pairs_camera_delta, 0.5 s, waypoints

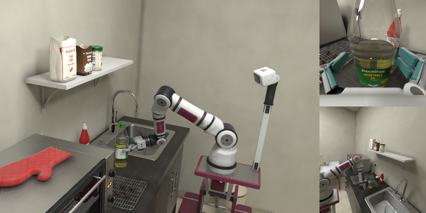R -235 240 1855, -97 17 -20, -25 -32 91, 120. Camera 953, 8 -95 -31

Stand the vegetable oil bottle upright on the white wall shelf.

position x=-3 y=+15 z=+5 rotation rx=+0.0 ry=+0.2 rz=-0.1
